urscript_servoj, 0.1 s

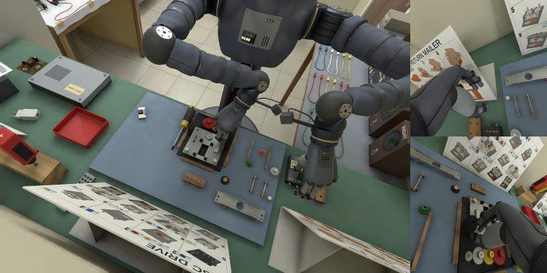R joints 93 6 -110 116 58 -103 141, 428 -7 50, 5 -4 -100, 87 -49 6, 5, tips 15 35 124, 24 54 125, 6 56 125, -10 43 56, -22 42 51. L joints 102 48 -100 109 61 -78 80, 579 210 165, 0 1 -100, -97 -25 0, 34, tips 15 -22 124, 24 -71 126, 6 -72 126, -10 -40 66, -21 -39 59. Torso joints 652. Camera 869 -32 708, -54 -6 -84, -26 96 10
servoj([1.6147, 0.1126, -1.9192, 2.0206, 1.0112, -1.8011, 2.4563]) # right
rq_move(243) # right
set_thumb([0.015, 0.035, 0.124]) # right
set_index([0.024, 0.054, 0.125]) # right
set_middle([0.006, 0.056, 0.125]) # right
set_ring([-0.010, 0.043, 0.056]) # right
set_little([-0.022, 0.042, 0.051]) # right
servoj([1.7795, 0.8298, -1.7507, 1.8958, 1.0576, -1.3613, 1.3953]) # left
rq_move(165) # left
set_thumb([0.015, -0.022, 0.124]) # left
set_index([0.024, -0.071, 0.126]) # left
set_middle([0.006, -0.072, 0.126]) # left
set_ring([-0.010, -0.040, 0.066]) # left
set_little([-0.021, -0.039, 0.059]) # left
set_torso([0.652])

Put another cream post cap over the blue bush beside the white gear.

rq_move(234) # right
set_thumb([0.015, 0.033, 0.124]) # right
set_index([0.024, 0.056, 0.125]) # right
set_middle([0.006, 0.058, 0.125]) # right
set_ring([-0.011, 0.042, 0.056]) # right
set_little([-0.021, 0.042, 0.051]) # right
set_thumb([0.016, -0.023, 0.124]) # left
set_little([-0.022, -0.039, 0.059]) # left
